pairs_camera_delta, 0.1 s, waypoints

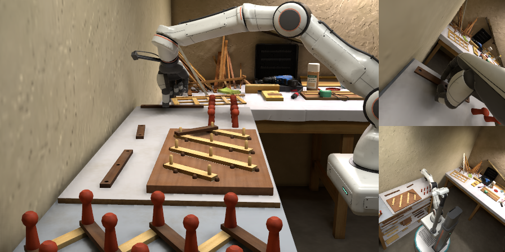R -82 -71 1656, 1 97 26, 8 -26 96, 5, tips 24 46 154, 26 84 156, 9 62 102, -14 57 91, -30 56 82. Base. Camera 363, -1 -97 -25

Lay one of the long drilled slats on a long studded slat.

position x=+10 y=-58 z=-62 rotation rx=-0.5 ry=-0.2 rz=+0.3 grip=-5 thumb thumb_x=+1 thumb_y=+7 thumb_z=-1 index index_x=+1 index_y=-6 index_z=-2 middle middle_x=+0 middle_y=+0 middle_z=-6 ring ring_x=-1 ring_y=+1 ring_z=-5 little little_x=+1 little_y=+1 little_z=-3 | base forward=+0 left=+0 turn_left=+0.0
